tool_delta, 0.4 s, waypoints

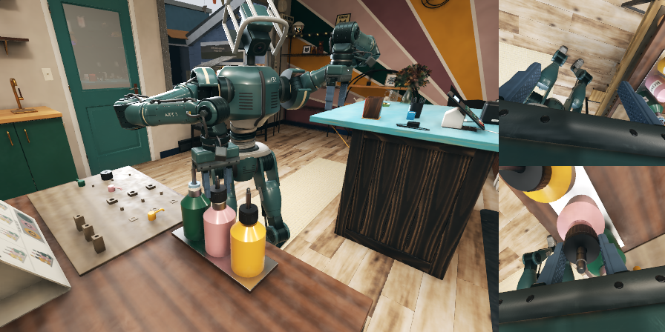R -80 306 570, 1 100 1, -87 1 -49, 45. L 289 113 827, 0 100 0, -61 0 -80, 110. Base. Camera 1307, 1 38 92, 100 -2 0

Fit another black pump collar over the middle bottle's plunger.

R500500510500500500491 L500500500 B500500500
